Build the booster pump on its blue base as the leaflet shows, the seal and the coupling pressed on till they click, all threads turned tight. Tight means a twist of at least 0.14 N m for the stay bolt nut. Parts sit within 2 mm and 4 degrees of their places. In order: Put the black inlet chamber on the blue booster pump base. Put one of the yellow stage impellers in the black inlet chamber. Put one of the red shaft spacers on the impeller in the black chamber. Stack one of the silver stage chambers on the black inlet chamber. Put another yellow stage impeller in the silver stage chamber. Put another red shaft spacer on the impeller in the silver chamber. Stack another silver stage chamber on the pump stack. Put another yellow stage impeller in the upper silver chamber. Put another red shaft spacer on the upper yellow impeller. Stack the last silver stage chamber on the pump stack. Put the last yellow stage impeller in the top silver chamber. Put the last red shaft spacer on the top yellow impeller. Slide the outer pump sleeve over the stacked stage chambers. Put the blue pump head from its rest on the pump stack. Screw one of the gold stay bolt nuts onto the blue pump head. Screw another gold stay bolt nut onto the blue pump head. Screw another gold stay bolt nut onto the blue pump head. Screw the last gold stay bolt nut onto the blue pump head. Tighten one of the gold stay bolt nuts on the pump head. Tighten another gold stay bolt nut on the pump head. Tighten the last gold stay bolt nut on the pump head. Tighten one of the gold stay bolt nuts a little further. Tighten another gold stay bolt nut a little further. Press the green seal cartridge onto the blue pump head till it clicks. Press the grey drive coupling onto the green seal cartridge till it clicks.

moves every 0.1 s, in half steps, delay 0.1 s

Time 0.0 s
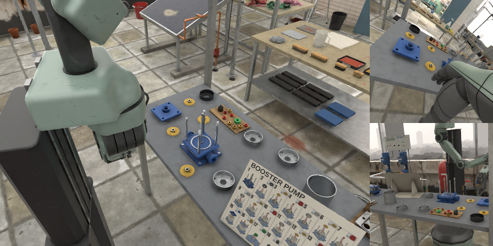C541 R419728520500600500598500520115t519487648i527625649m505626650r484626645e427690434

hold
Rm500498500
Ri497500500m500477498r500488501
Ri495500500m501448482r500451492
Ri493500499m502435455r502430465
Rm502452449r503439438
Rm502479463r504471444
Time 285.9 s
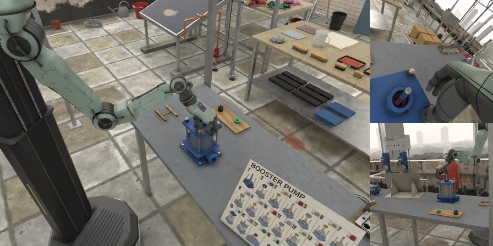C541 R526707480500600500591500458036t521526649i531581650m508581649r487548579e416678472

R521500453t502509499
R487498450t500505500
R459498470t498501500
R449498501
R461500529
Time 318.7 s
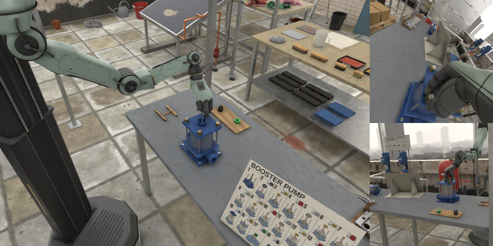C541 R523708518501600500527500404009t514543647i532570649m508572649r487549570e436652502

Rt510520493i497490496m499490495
Rt510522492i497488496m499489495r500501498
Rt510525491i497487495m499489495r500502499
Rt510525490i497486495
Rt511525490
R500496500
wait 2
Rt508517494i497490496m499493497
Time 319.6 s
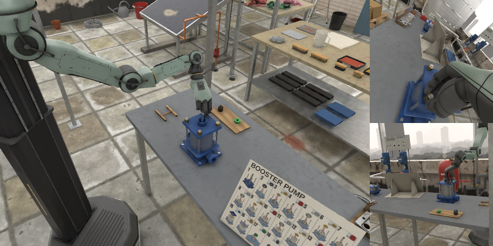C541 R523708518501600500526500403010t515543648i532572650m508571649r487552568e436652503

Rt502505499i499497499m500498499
Rt500499500i500501500m500501500
hold
Rt501500500i500501500m500501500
Rt501500500i500501500
Rt501497500i500503500m500503500
Rt502492500i500507500m500508500r500498504
Rt504489500i499507500m500510500r500497507
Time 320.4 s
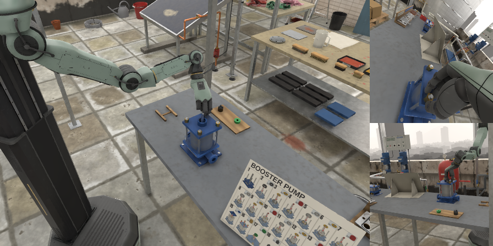C541 R523707518501600500525500403019t516538648i532576650m508575649r487551568e437652503

Rt503493500i499504500m500506500r500497508
Rr500499507
Rt501500501m500499501r500500505
Rr500500503
hold
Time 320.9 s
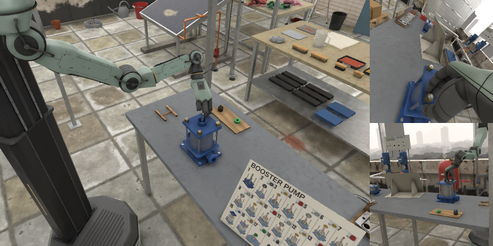C541 R523707518501600500525500403030t519531649i531580650m508581650r487549579e437652503

Rr500500501
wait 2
R500468500500496502500
R505440493500492502500
R525448464500490500500
R545474431500488500500
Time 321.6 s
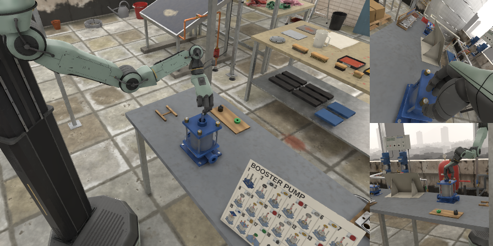C541 R525698515500600500530500405030t519531649i531580650m508581650r487549580e437652501

R557494412500488500500
R557508412500490500500
R542522436500490500500
R525534464500490500500
R509542486
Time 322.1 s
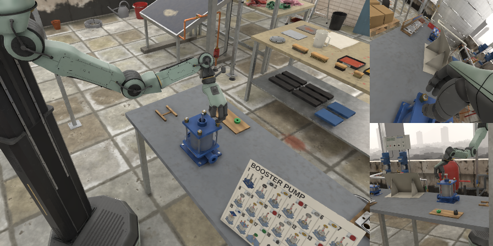C541 R538702496499600500540501408030t519532649i531580650m508581650r487549580e442652491

R502540498
R500524500
R500508500
hold
hold
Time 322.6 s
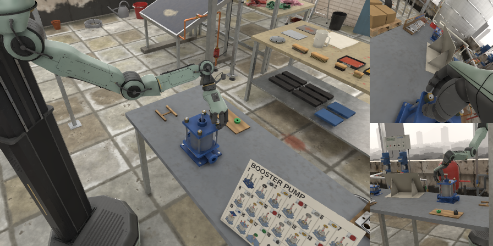C541 R538708496499600500541500409030t519532649i531580650m508581650r487549580e442653490

R500496500500500498500
R500494498
hold
R502498498
R506500489
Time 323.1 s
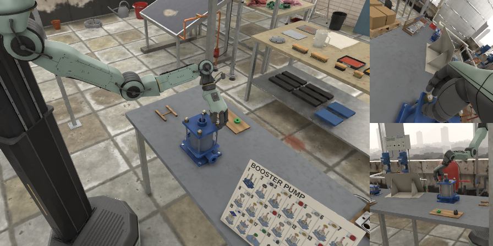C541 R538707495500600500541500409030t519532649i531580650m508581650r487549580e441653490

R512502479
R530502479
R545500480
R535500464500500498500t501506499
R514500448t500508498
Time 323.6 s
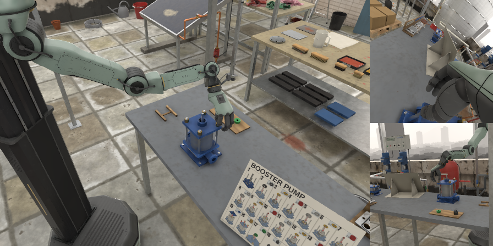C541 R546707490500600500541500409034t521528650i531580650m508581650r487549580e447647488

R482500453t499507498
R457498472t499502500
R452500506t500499501
R462500535
R492502549
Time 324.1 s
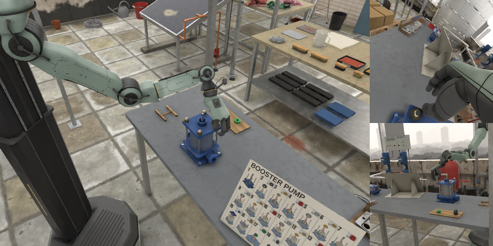C541 R537707486501600500541500409029t520532649i531580650m508581650r487549580e439658485

R520502547t500499500
R542498524
R553498497t507500500
R542498467t509506499
R519500445t507513499
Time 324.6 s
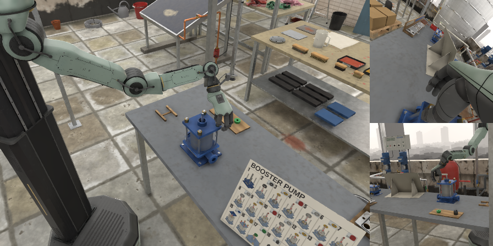C541 R545707490501600500541499409036t521525650i531580650m508581650r487549580e447647488

R485502450t502510498
R459498472t499503500
R450498506t497499500
R462500535
R492502549
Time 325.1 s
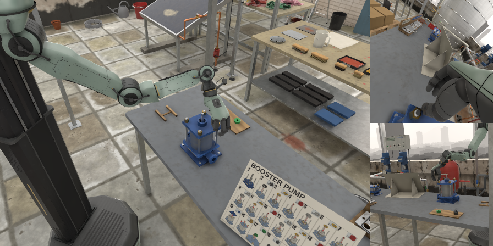C541 R537707487501600500541499409029t519533648i531580650m508581650r487549580e439658485

R520502545
R543498521t502499501
R553496497t508499501
R546496474t516502501
R532498458t523509501
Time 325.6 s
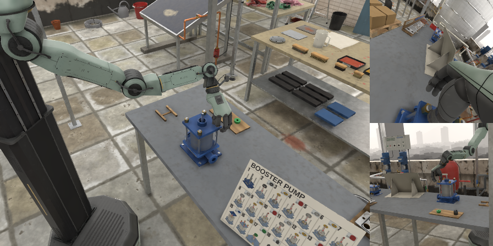C541 R543707489499600500542500409044t500517647i531580650m508581650r487549580e446649488

R505498458t527518501
R483498467t530526500
R472500496t529528498
R469504529t512512498
R488500548t494498501
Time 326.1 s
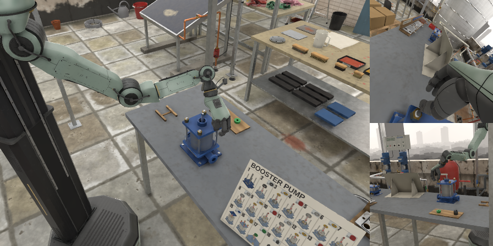C541 R538707485501600500541500409018t533543646i531580650m508581650r487549580e439658485

R509498553t491488503
R508502549t488479505
R495506544t491472506
R489510535t493466507
R488512529t494459508
